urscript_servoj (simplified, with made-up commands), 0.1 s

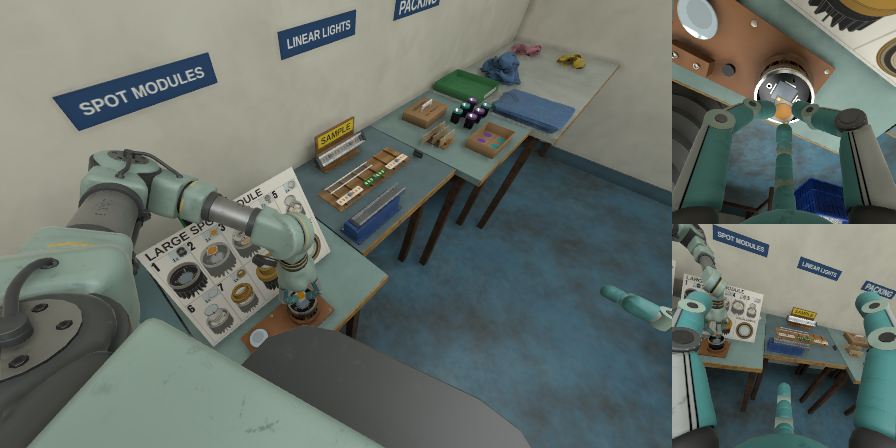R joints 16 29 31 132 -105 102 -131, 386 -219 486, 43 90 -8, 87 -44 -22, 142, tips 0 -82 147, 71 41 147, -71 41 147. L joints 67 54 -104 124 84 -86 -37, 342 246 112, 0 0 -100, 76 65 0, 20, tips 0 18 146, 16 -9 146, -16 -9 146. Torso joints 486. Base. Head 25 50. Camera 94 33 757, 58 27 -77, 42 -91 0
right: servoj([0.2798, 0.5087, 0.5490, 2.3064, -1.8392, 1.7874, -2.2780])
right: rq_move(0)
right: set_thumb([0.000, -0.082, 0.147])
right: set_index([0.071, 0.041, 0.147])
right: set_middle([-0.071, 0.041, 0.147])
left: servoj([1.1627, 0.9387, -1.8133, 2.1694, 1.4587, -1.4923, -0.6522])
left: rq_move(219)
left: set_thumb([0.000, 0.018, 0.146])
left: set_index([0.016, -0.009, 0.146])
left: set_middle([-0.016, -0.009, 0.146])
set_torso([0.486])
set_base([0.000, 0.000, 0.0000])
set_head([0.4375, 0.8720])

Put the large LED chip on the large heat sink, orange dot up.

left: servoj([1.1565, 0.9363, -1.8134, 2.1637, 1.4511, -1.4875, -0.6546])
left: rq_move(246)
left: set_thumb([0.000, 0.015, 0.145])
left: set_index([0.011, -0.007, 0.144])
left: set_middle([-0.011, -0.006, 0.144])
set_base([0.000, 0.000, -0.0002])
